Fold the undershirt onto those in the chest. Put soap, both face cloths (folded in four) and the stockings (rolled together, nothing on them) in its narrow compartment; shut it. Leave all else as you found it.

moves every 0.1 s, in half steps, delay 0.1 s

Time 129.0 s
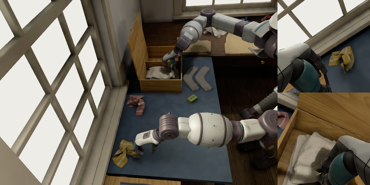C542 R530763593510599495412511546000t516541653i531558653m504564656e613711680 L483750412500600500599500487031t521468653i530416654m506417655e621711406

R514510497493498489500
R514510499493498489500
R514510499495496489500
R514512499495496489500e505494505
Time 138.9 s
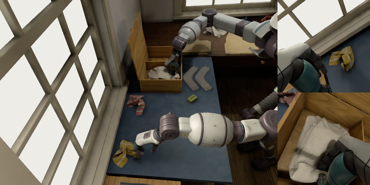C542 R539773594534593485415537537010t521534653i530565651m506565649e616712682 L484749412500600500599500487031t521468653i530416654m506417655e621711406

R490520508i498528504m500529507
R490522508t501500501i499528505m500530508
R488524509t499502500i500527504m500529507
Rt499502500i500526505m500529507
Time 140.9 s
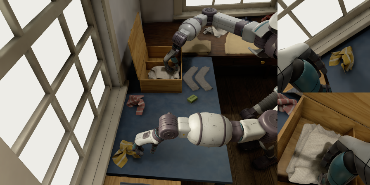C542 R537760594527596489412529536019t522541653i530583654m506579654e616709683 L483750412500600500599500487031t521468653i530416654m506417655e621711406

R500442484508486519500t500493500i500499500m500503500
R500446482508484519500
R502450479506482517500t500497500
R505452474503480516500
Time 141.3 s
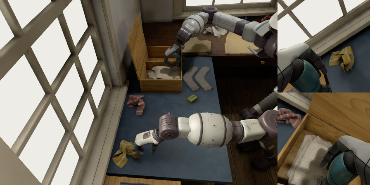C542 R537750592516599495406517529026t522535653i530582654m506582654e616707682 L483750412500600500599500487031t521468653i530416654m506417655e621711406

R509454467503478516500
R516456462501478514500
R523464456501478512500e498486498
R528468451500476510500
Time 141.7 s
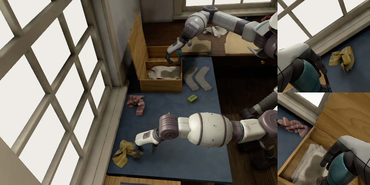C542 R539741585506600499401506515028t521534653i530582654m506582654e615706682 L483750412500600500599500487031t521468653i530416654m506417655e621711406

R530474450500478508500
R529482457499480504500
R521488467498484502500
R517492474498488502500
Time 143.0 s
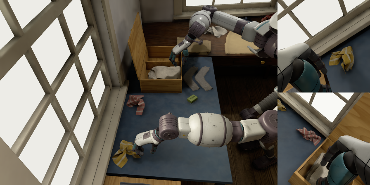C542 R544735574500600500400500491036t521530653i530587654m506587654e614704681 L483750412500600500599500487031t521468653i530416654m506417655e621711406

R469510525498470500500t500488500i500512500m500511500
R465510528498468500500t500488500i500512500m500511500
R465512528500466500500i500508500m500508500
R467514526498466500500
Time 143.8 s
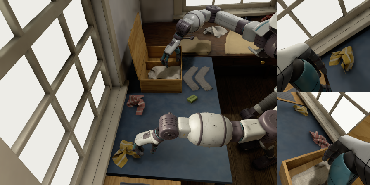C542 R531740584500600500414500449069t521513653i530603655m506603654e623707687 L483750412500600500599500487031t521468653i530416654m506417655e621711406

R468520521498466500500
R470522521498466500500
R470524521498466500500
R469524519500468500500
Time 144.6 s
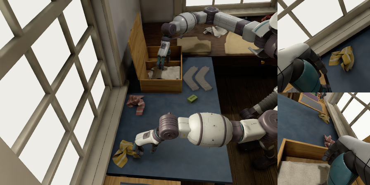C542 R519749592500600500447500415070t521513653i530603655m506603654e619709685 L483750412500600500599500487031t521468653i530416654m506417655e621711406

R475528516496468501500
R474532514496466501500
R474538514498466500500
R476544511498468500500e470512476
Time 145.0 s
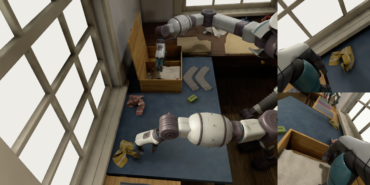C542 R514755596499600497468497405070t521513653i530603655m506603654e615712682 L483750412500600500599500487031t521468653i530416654m506417655e621711406

R481550508498474500500e475512479
R487552505500480500500e482514484
R495548503502488500500e487516488
R496536501500494500500e492510493
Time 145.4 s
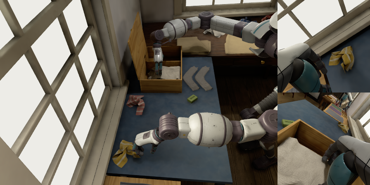C542 R511765597500600496485496401070t521513653i530603655m506603654e610715677 L483750412500600500599500487031t521468653i530416654m506417655e621711406

R498520500500498500500
hold
hold
hold
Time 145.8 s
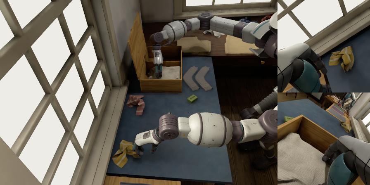C542 R510768597500600496487496401069t521513653i530603655m506603654e608716676 L483750412500600500599500487031t521468653i530416654m506417655e621711406

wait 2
R500504500
R500508500
R500508500
hold
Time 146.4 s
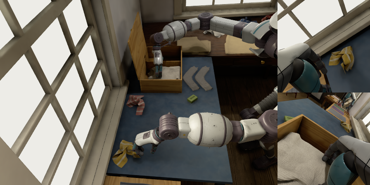C542 R510769597500600496487497401069t521513653i530603655m506603654e609717676 L483750412500600500599500487031t521468653i530416654m506417655e621711406

Rt501499500
hold
Rt501499499
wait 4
R500504500t500500501
R500508500
Ri501500500
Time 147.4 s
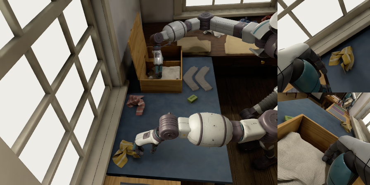C542 R510770597500600496487496401070t522512653i530603655m506603654e609717676 L483750412500600500599500487031t521468653i530416654m506417655e621711406

hold
hold
Rt499500500
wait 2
Ri499500499
R500502500
R500504500
R500508500
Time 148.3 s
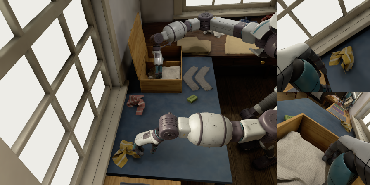C542 R510770597500600497487497401069t521513653i530603654m506603654e609717676 L483750412500600500599500487031t521468653i530416654m506417655e621711406

Ri500500501
hold
Rt501500500
hold
hold
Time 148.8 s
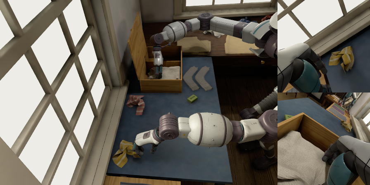C542 R510771597500600497487497401069t521513653i530603655m506603654e609717676 L483750412500600500599500487031t521468653i530416654m506417655e621711406

hold
R500506500
hold
R500506500
Rm500501500
R500506500i501501500
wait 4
Rt501499500
hold
hold
hold
R500506500i499500499
R500508500
Ri499500500
hold
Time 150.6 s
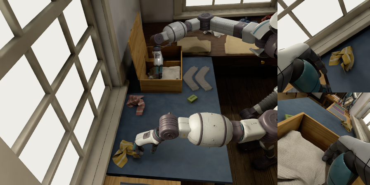C542 R510771597500600497487497401070t521513653i530603654m506603654e609717676 L483750412500600500599500487031t521468653i530416654m506417655e621711406

hold
R500496500t501498500i500502500m499502500
R502486500t501493500i500506500m499507500
R504472499t501488500i501511500m499511500
R510462500t501484500i501512500m500511500
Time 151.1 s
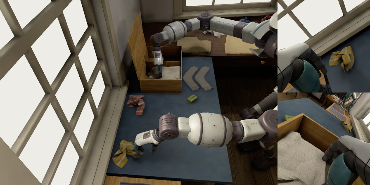C542 R511769597500600497487497401081t522507653i529609655m505609654e609717677 L483750412500600500599500487031t521468653i530416654m506417655e621711406

R526458496t500485499i501514499m501510500
R540464495t499492500i500509500m501508500
R552474493t499498500i500504500
R556484494m500502500
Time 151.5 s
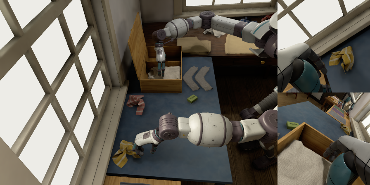C542 R516762596500600497487497401106t522494653i530622654m506620654e612715679 L483750412500600500599500487031t521468653i530416654m506417655e621711406

R560492493e537490527
R558496493t500501500e537486527
R558502493
R558510493
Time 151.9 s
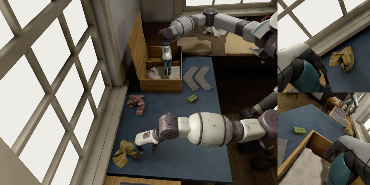C542 R528761595499600497486497401105t521495653i530621654m506621654e619713685 L483750412500600500599500487031t521468653i530416654m506417655e621711406

R552520495
R542532495
R526538496
R512538499
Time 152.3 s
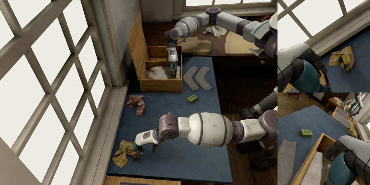C542 R538765594499600497487497401105t521495653i530621654m506621654e626713689 L483750412500600500599500487031t521468653i530416654m506417655e621711406

R504532501
R500524500
R500514500
hold
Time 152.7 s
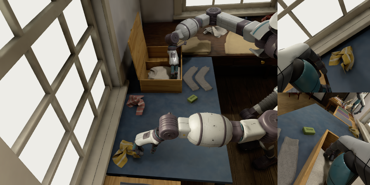C542 R538771593500600497487497401105t521495653i530621654m506621654e627714689 L483750412500600500599500487031t521468653i530416654m506417655e621711406

hold
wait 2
R500504500
R500508500
hold
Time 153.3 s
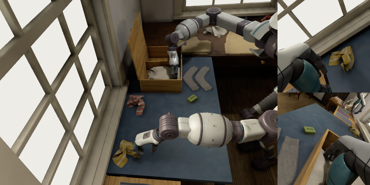C542 R539772594500600497487497401105t521495653i530621654m506621654e627714689 L483750412500600500599500487031t521468653i530416654m506417655e621711406

hold
Rt500501501
hold
hold
Ri499499500
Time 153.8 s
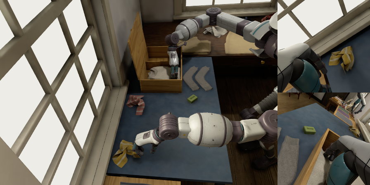C542 R539772593500600497487497401105t521495654i530621654m506621654e627714689 L483750412500600500599500487031t521468653i530416654m506417655e621711406

R500504500
R500506500
R500508500t501500499
hold
hold
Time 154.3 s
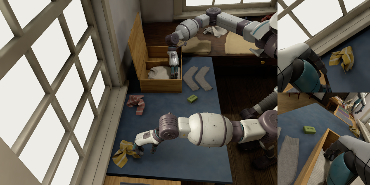C542 R539772593500600497487497401105t521495653i529620654m506621654e627714689 L483750412500600500599500487031t521468653i530416654m506417655e621711406

hold
Ri501500500m501501500
hold
Rt501502501i501501501
hold
R500506500
hold
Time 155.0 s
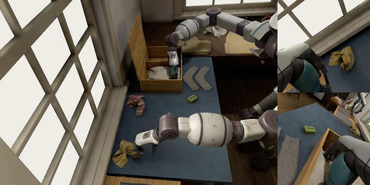C542 R539772593500600497487497401106t521495653i530621655m506621654e627714689 L483750412500600500599500487031t521468653i530416654m506417655e621711406

Rm500501501
Ri500499499
Rm499500500
Ri500502500
Rt500506501i500499501m500499500
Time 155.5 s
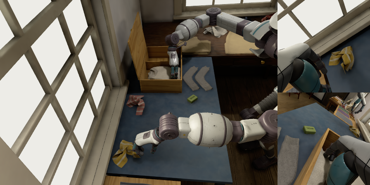C542 R539772593500600497487497401105t521495653i530621655m506621655e627714689 L483750412500600500599500487031t521468653i530416654m506417655e621711406

Rm500498500
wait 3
Rm500499500
hold
Rt501504500i500500499
hold
Rt501503500
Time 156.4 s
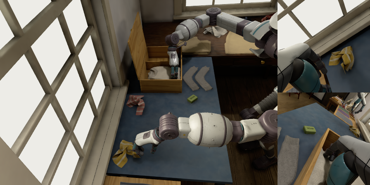C542 R539772593500600497487497401103t521497653i530620655m506620654e627714689 L483750412500600500599500487031t521468653i530416654m506417655e621711406

R500502500t501506501i500497501m500498500
R500490500t501514501i500492501m500495500
R499472496t501522502i499487502m500492500
R500448492t501520501i499488501m500492500
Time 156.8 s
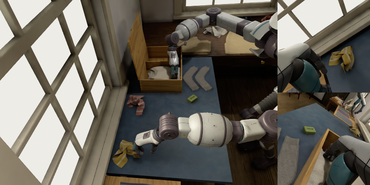C542 R539771593500600497487497401092t522504654i530616655m506617654e627714689 L483750412500600500599500487031t521468653i530416654m506417655e621711406

R502428483t500512500i500492500m500493500
R505416474500506500500t500502499i500497499
R508414461502514500500t499482498i501509498m500505500e491480496
R513422450502524500500t499481499i500510499
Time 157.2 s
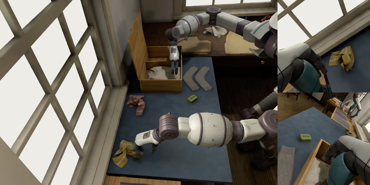C542 R539757590500600497484497401068t522518654i530606656m506609654e626713689 L483750412500600500599500487031t521468653i530416654m506417655e621711406

R512444452502522500500
R508476472t500494500
hold
hold
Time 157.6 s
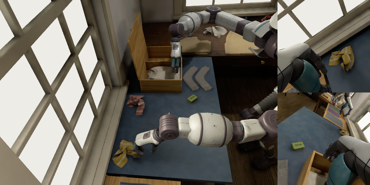C542 R541747582499600498473498404095t521500653i530616655m506616654e624710688 L483750412500600500599500487031t521468653i530416654m506417655e621711406

hold
hold
R506498482500506500500
R515498464502514500500
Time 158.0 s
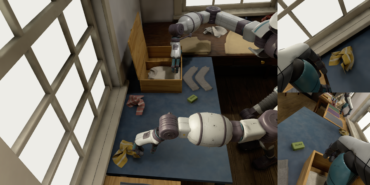C542 R541748582500600498473498404095t521500653i530616655m506616654e624710688 L483750412500600500599500487031t521468653i530416654m506417655e621711406

R525498439502522500500
R530496424502528500500
R535496416502530500500
R536498414502530500500
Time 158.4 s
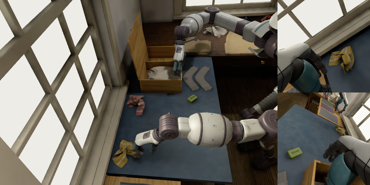C542 R546747570500600499457500410095t521500653i530616655m506616654e621710686 L483750412500600500599500487031t521468653i530416654m506417655e621711406

R539500416500532500500e461490472
R539502418500532500500
R540510421500532502500
R539528428500530500500
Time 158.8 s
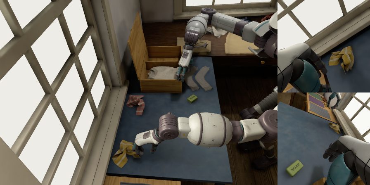C542 R554748551500600500436500423095t521500653i530616655m506616654e610708678 L483750412500600500599500487031t521468653i530416654m506417655e621711406

R535548437500528500500
R531564448500524500500
R528576459500518500500e469522470
R523580466500514500500e474526475
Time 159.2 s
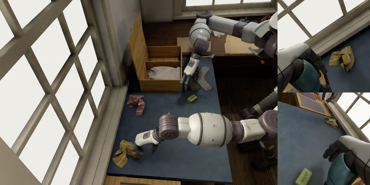C542 R560757541500600500425500434095t521500653i530616655m506616654e603711672 L483750412500600500599500487031t521468653i530416654m506417655e621711406

R516574478500510500500e481524480
R513564485e489528486
R507548492e497524497
R503534495e500518500
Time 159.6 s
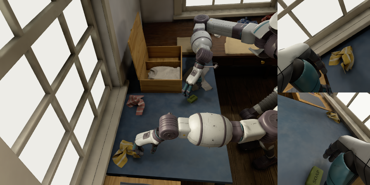C542 R563772536500600500421501439095t521500653i530616655m506616654e599717667 L483750412500600500599500487031t521468653i530416654m506417655e621711406

R502518500e500506498
R500508500500502500500
hold
hold
